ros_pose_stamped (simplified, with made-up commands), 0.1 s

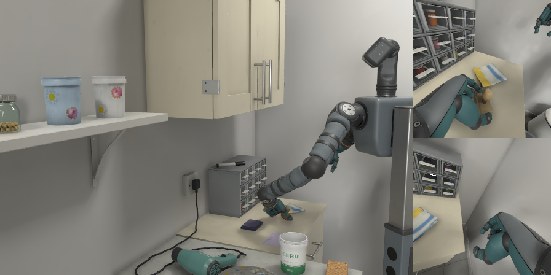R 380 26 173, -3 17 -98, 99 17 0, 20, tips 15 23 124, 15 71 126, 6 43 75, -10 40 66, -21 39 60. L 245 319 24, -3 -68 -73, -100 5 0, 31, tips 14 -16 124, 14 -79 125, 6 -45 62, -10 -43 56, -22 -42 51. Camera -1285 1165 621, 94 -30 -15, -31 -95 -1
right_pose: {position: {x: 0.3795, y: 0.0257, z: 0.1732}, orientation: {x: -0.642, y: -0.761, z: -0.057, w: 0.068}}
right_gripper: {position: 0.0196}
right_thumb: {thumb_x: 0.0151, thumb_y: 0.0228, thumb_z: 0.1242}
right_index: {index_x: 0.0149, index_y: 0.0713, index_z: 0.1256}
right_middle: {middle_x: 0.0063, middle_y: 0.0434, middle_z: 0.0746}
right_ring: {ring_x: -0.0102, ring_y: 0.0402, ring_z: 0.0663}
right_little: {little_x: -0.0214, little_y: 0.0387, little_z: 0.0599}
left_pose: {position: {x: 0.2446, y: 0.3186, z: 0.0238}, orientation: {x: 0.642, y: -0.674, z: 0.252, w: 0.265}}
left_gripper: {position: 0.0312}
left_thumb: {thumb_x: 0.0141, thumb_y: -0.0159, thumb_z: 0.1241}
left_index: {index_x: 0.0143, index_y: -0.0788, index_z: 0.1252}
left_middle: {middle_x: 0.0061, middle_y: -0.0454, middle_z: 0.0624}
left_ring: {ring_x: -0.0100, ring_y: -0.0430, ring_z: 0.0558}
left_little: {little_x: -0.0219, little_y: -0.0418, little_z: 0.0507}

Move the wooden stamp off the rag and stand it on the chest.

right_pose: {position: {x: 0.3795, y: 0.0258, z: 0.1732}, orientation: {x: -0.642, y: -0.761, z: -0.057, w: 0.068}}
right_gripper: {position: 0.0195}
right_thumb: {thumb_x: 0.0153, thumb_y: 0.0226, thumb_z: 0.1242}
right_index: {index_x: 0.0147, index_y: 0.0711, index_z: 0.1248}
right_middle: {middle_x: 0.0063, middle_y: 0.0435, middle_z: 0.0748}
right_ring: {ring_x: -0.0102, ring_y: 0.0402, ring_z: 0.0664}
right_little: {little_x: -0.0211, little_y: 0.0393, little_z: 0.0592}
left_pose: {position: {x: 0.2441, y: 0.3181, z: 0.0182}, orientation: {x: 0.642, y: -0.674, z: 0.252, w: 0.265}}
left_gripper: {position: 0.0158}
left_thumb: {thumb_x: 0.0162, thumb_y: -0.0389, thumb_z: 0.1191}
left_index: {index_x: 0.0173, index_y: -0.0540, index_z: 0.1202}
left_middle: {middle_x: 0.0061, middle_y: -0.0454, middle_z: 0.0623}
left_ring: {ring_x: -0.0101, ring_y: -0.0433, ring_z: 0.0556}
left_little: {little_x: -0.0215, little_y: -0.0417, little_z: 0.0507}
